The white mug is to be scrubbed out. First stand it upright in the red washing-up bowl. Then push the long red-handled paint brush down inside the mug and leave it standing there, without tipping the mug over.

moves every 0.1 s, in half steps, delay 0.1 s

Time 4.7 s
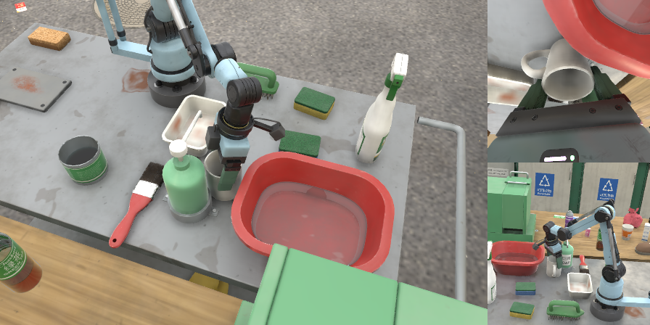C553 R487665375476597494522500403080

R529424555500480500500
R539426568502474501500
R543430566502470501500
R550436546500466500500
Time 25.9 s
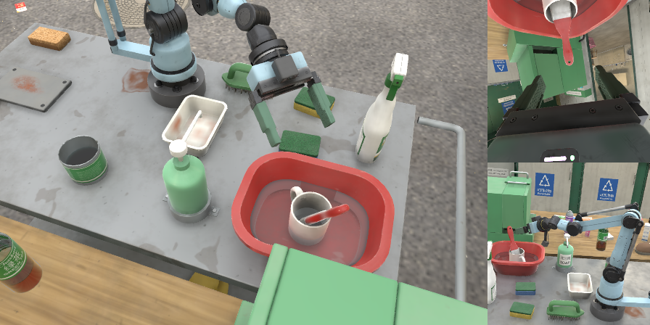C553 R525622360537547420591500542094

hold
hold
hold
hold
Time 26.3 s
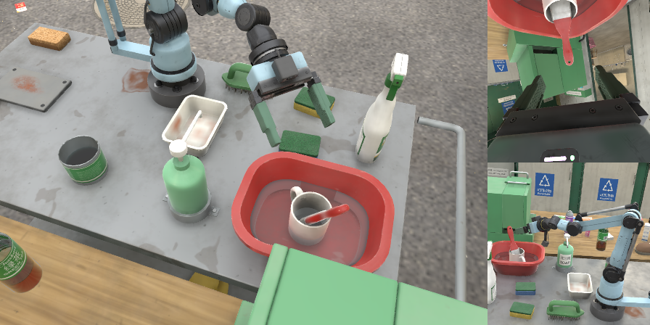C553 R525622360537547420591500542094

done
